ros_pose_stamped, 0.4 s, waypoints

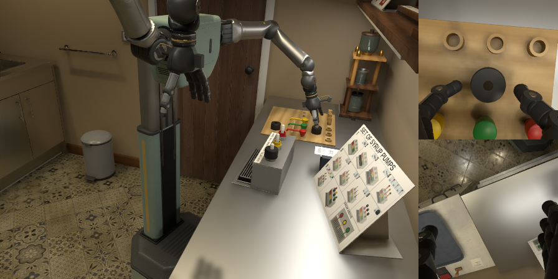R 449 -498 1321, 0 0 -100, 0 100 0, 126, tips 0 -75 145, 23 74 147, 0 74 147, -23 74 147. L 508 554 925, 33 9 -94, 29 -96 1, 65, tips 0 42 145, 23 -101 130, 0 -41 146, -23 -101 130. Base. Camera 974 -1141 1626, -51 74 -44, 82 58 3
right_pose: {position: {x: 0.4495, y: -0.4983, z: 1.3206}, orientation: {x: 0.000, y: -1.000, z: 0.000, w: 0.001}}
right_gripper: {position: 0.1261}
right_thumb: {thumb_x: 0.0000, thumb_y: -0.0753, thumb_z: 0.1451}
right_index: {index_x: 0.0230, index_y: 0.0736, index_z: 0.1467}
right_middle: {middle_x: 0.0000, middle_y: 0.0736, middle_z: 0.1467}
right_ring: {ring_x: -0.0230, ring_y: 0.0736, ring_z: 0.1467}
left_pose: {position: {x: 0.5081, y: 0.5536, z: 0.9253}, orientation: {x: -0.974, y: -0.144, z: -0.174, w: 0.022}}
left_gripper: {position: 0.0655}
left_thumb: {thumb_x: 0.0000, thumb_y: 0.0422, thumb_z: 0.1450}
left_index: {index_x: 0.0230, index_y: -0.1013, index_z: 0.1304}
left_middle: {middle_x: 0.0000, middle_y: -0.0410, middle_z: 0.1463}
left_ring: {ring_x: -0.0230, ring_y: -0.1012, ring_z: 0.1305}
base: {forward: 0.0000, left: 0.0000, turn_left: 0.000}

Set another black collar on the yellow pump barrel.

right_pose: {position: {x: 0.4492, y: -0.4984, z: 1.3207}, orientation: {x: 0.000, y: -1.000, z: -0.001, w: 0.000}}
left_pose: {position: {x: 0.5085, y: 0.5532, z: 0.9192}, orientation: {x: -0.974, y: -0.145, z: -0.174, w: 0.022}}
left_gripper: {position: 0.0612}
left_thumb: {thumb_x: 0.0000, thumb_y: 0.0392, thumb_z: 0.1450}
left_index: {index_x: 0.0230, index_y: -0.1024, index_z: 0.1295}
left_middle: {middle_x: 0.0000, middle_y: -0.0370, middle_z: 0.1463}
left_ring: {ring_x: -0.0230, ring_y: -0.1023, ring_z: 0.1296}
base: {forward: 0.0000, left: 0.0002, turn_left: 0.001}
